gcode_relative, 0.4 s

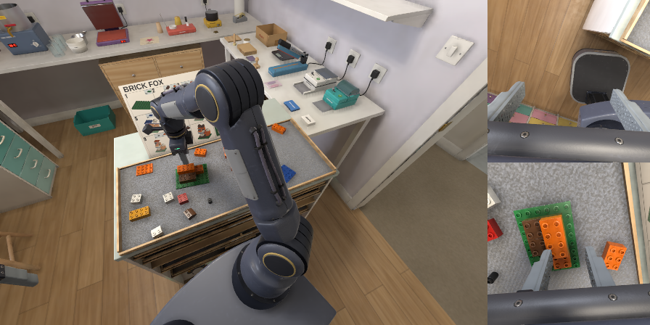R 527 -182 96, 1 0 -100, 86 -52 1, 41. L 328 291 234, 0 0 -100, 0 -100 0, 110. Base. Head -40 52. Camera 29 -47 660, 47 -40 -79, -65 -76 0

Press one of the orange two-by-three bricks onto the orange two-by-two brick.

T1 G91 G1 X41.2 Y-61.2 Z-16.1 A0.2 B0.4 C-13.6 S45.3
T2 G91 G1 X0.4 Y-0.2 Z-0.1
